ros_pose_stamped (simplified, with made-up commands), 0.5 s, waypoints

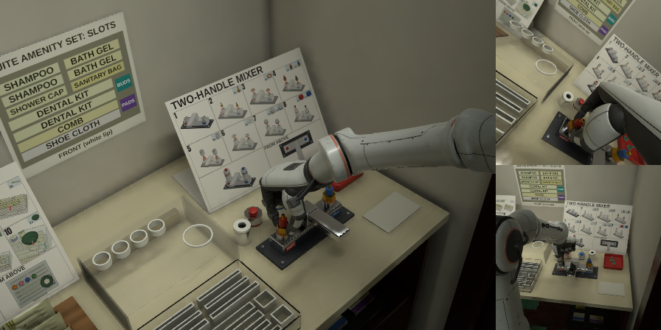R 615 25 83, -1 2 -100, 100 3 -1, 9, tips 21 45 176, 22 86 178, 10 64 89, -15 60 80, -31 60 72. Base. Camera -11 595 964, 61 -47 -64, -64 -76 -6
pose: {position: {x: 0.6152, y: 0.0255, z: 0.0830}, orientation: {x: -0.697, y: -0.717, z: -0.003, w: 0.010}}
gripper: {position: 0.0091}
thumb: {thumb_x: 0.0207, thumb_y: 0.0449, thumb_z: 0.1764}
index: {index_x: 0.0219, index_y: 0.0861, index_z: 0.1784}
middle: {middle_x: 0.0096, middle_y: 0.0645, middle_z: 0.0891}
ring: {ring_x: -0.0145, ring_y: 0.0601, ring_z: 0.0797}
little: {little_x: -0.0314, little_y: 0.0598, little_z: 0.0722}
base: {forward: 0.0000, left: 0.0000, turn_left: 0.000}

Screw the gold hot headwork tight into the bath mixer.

pose: {position: {x: 0.6144, y: 0.0256, z: 0.0821}, orientation: {x: -0.799, y: -0.601, z: 0.001, w: 0.009}}
gripper: {position: 0.0000}
thumb: {thumb_x: 0.0229, thumb_y: 0.0650, thumb_z: 0.1706}
index: {index_x: 0.0249, index_y: 0.0667, index_z: 0.1718}
middle: {middle_x: 0.0095, middle_y: 0.0645, middle_z: 0.0891}
ring: {ring_x: -0.0148, ring_y: 0.0605, ring_z: 0.0793}
little: {little_x: -0.0305, little_y: 0.0589, little_z: 0.0723}
